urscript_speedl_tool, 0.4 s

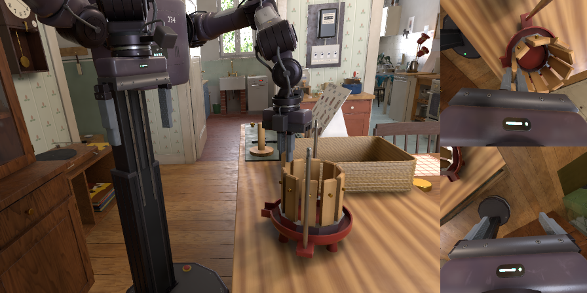R -143 111 466, 0 100 0, -55 0 -84, 110. L 154 250 653, 0 100 0, 78 0 -63, 9. Base. Camera 447, -2 31 95, 100 6 0

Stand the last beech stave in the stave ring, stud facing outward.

speedl(in_tool([-0.001, 0.000, 0.000, 0.00, 0.00, 0.00]), a=5) # right
rq_move(0) # right
speedl(in_tool([0.000, 0.002, 0.006, 0.01, 0.00, 0.02]), a=5) # left
rq_move(255) # left
set_base([0.000, 0.000, 0.000])
